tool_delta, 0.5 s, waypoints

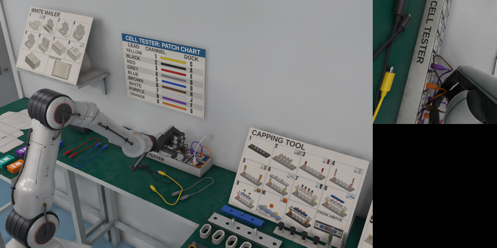R -4 912 1362, 86 50 6, -7 0 100, 0, tips 25 52 154, 27 79 157, 9 64 89, -15 61 80, -31 60 73. Base. Camera 983, 0 49 87, 100 1 0

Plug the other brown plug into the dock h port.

R492508514499500500501t501510496i502489495m500499501r500500500l501500501 B499499500
